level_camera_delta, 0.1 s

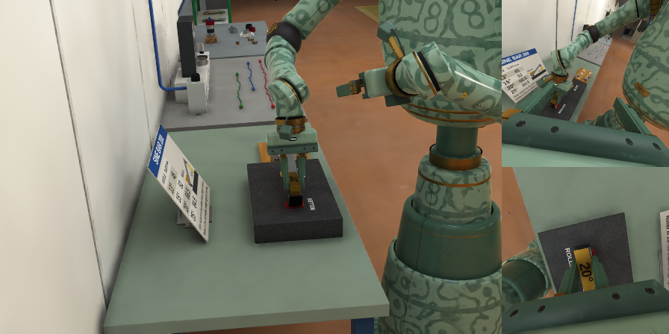R 64 567 1246, 1 98 -17, -100 0 -5, 23. L 210 314 1120, -27 34 90, 95 -3 30, 110. Base. Camera 674, -2 39 92, 100 6 0

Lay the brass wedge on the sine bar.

R500501500500500500490 L500500500500500500500 B500500500
